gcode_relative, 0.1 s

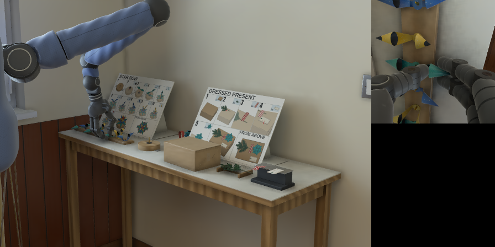R 461 -567 33, 16 -23 -96, -53 80 -28, 11, tips 0 -18 177, 15 16 179, -15 17 179. Base. Camera -2056 -442 645, 96 -19 -22, -19 -98 1

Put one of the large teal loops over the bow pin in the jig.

G91 G1 X0.0 Y0.0 Z0.0 A0.0 B0.0 C0.0 S9.4
